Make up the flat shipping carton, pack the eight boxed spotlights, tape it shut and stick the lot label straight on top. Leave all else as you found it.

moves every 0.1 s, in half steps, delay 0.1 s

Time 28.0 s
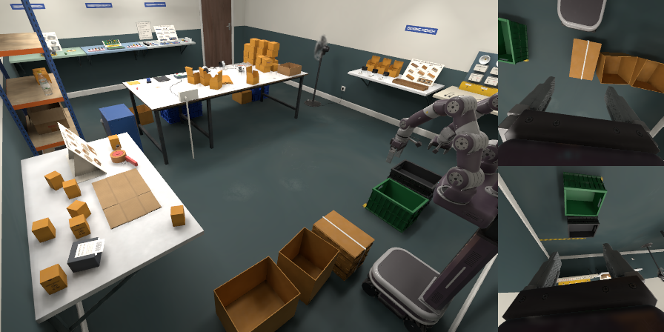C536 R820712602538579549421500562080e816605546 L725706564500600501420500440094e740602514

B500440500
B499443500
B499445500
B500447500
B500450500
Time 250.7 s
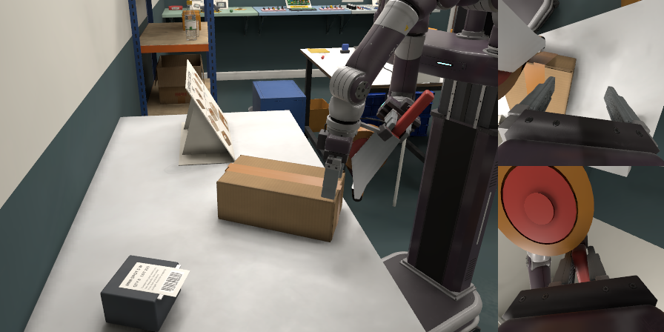C525 R583591487466502406579554473026e605522548 L546617472492600503467500406093e596514495

hold
hold
R462460530515508508500
R423422558530516516500
R409410575537518518500
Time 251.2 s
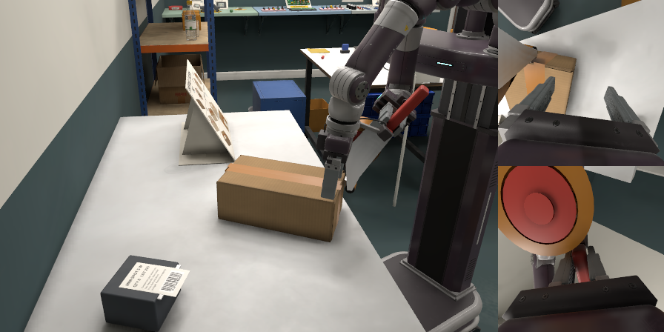C525 R577586491462509408576559474026e603517549 L546617472492600503467500406093e596514495

R407418585540518519500
R411438595547516518500
R415462607554514517500
R423506616558510516500
R433546621562506510500
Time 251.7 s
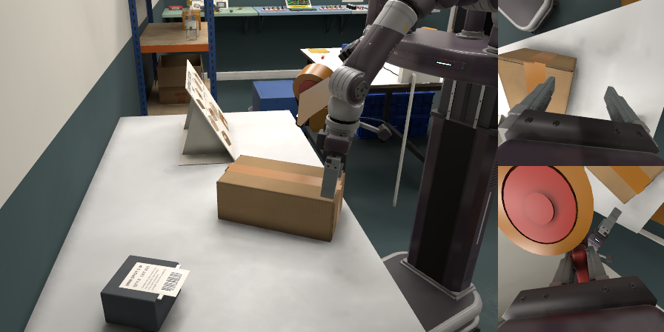C525 R552573520446544428563578500026e591480572 L546617472492600503467500406093e596514495

R444578616559504504500
R455596613554502501500
R463604611551500498500
R467602615550500494500
R470592618546502489500
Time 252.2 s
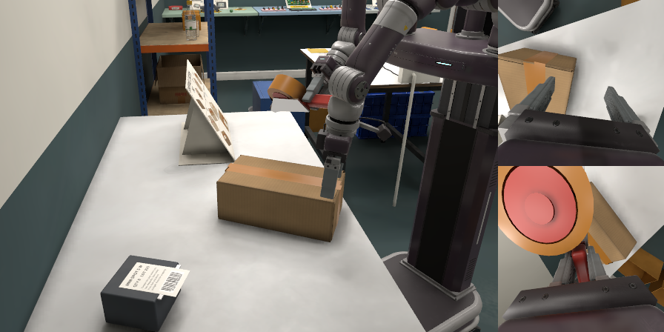C525 R540598550448573456564568536026e574487578 L545617472492600503467500406093e596514495

R471584625544502486500
R470574634539504485500
R473566634536506480500
R485570621532510467500
R499576603530516455500 L503498500
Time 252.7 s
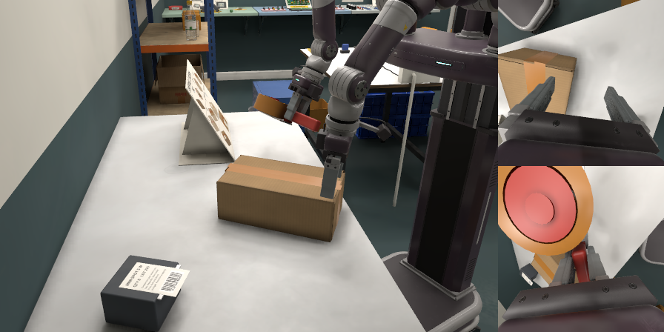C525 R533618580462591482575542552026e559496590 L545617472492600503467500406093e596514495

R507584594524522448500
R507584591518524450500
R488580603511524467500
R468570601504520489500
R471566570500514500500
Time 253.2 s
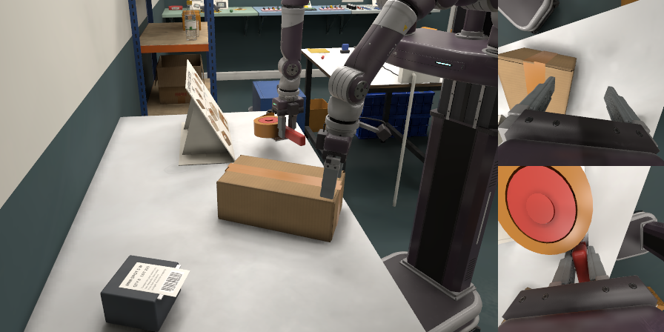C525 R531641606500600500592500538026e544513604 L545617472492600503467500406093e596514495

R489564528
R500554506
R503542500501500502532
R504522499
hold
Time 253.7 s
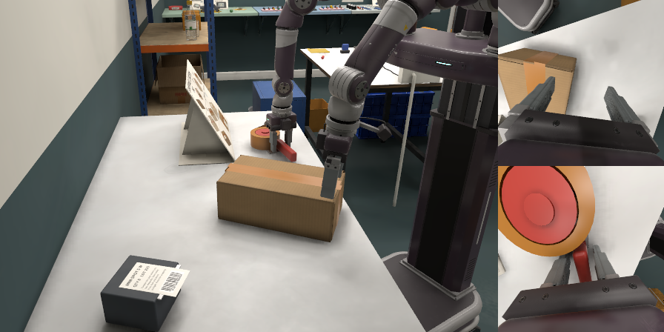C525 R528656612500600500594500534058e542530612 L546617472492600503467500406093e596514495

R503500500
hold
hold
R503492500
R503464500
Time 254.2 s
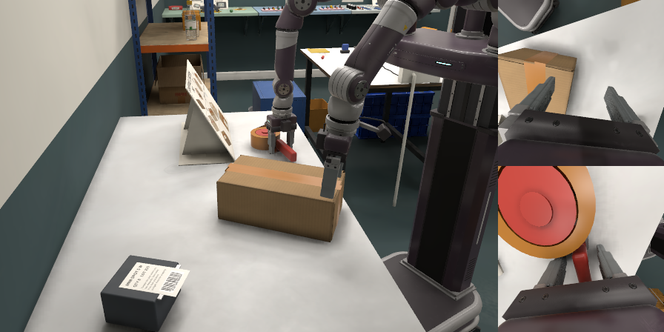C525 R528657612500600500594500534058e542531612 L545617472492600503467500406093e596514495

R502434499
R502420499
R503416500 L504500499497502503460
R501412502 L511510491482510518460
R500414500 L519516486468516536460
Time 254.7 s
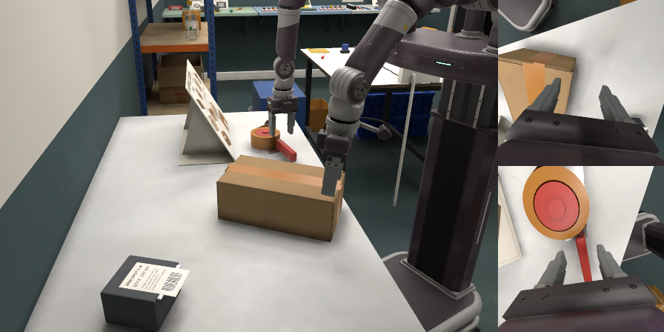C525 R529639612499600500594501534058e544515612 L545618472489599500465497406057e596514495

R502432499 L516508491469514535476
R503456500 L509498498478510524500
R500468500 L503496500486506517500
R500468500 L503498500487506516500
R503468500 L503500500486506517500
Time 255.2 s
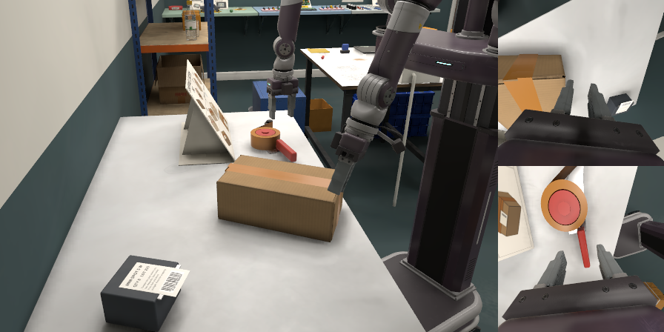C525 R528624612499600500594500534058e548501612 L548620470465592481461468414029e599507497

R503470500 L504498502487506519500
R504480499 L504496505490504519500
L501494507490504519500
L501492507489502520500
L501488504486500520500
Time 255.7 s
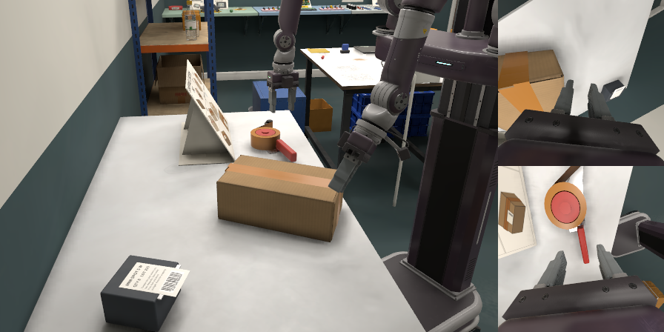C525 R529619612500600500594500534058e550496612 L548619471449582474464452420029e601508499

L499488511489502520500
L502492514489508520500
L522502513477522520500
L543510513465536517500
L554518514458544512500
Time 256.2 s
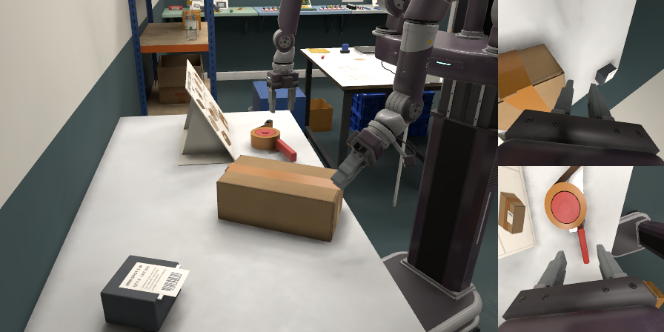C525 R529620612500600500594500534058e550496612 L550618475432566468466433434029e601511500

L551522517457552508500
L541518517461556507500
L531514521468558509500
L518510521474562509500
L511506522478564511500
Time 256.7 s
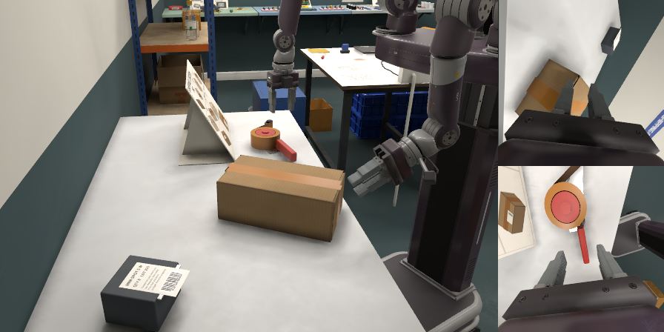C525 R529620612500600500594500534058e550496612 L561623480414550491451414488029e611525486

L508504522486566512500
R501498502 L512504524493568514500
L523508527499568514500
L537512534505566515500
L559516544510566515500e588594551
